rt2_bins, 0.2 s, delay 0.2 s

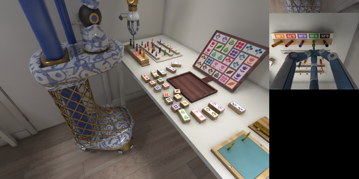R 366 161 958, 0 0 -100, 49 87 1, 1, tips 0 -9 145, 7 4 145, -7 4 145. Base. Camera -57 -796 1312, 31 69 -65, 91 -42 -2

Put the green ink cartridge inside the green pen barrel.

0 129 128 115 128 128 128 237 128 128 128 128 128 128 128 128 128 128 128 128
